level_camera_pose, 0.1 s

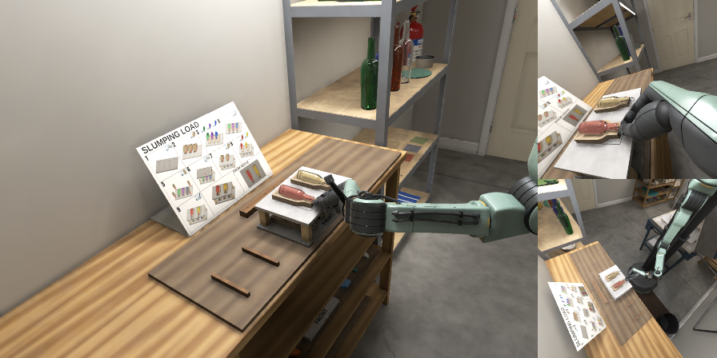R 85 582 862, -63 54 56, 66 -1 75, 0, tips 20 48 149, 23 61 150, 8 53 82, -13 50 72. Base. Camera 697, -5 50 86, 100 10 0
R521646465437554556566499575000t500500500i500500500m500500500r500500500 B500500500

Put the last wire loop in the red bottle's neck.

R521646466437554556566499575000t501506498i500497499
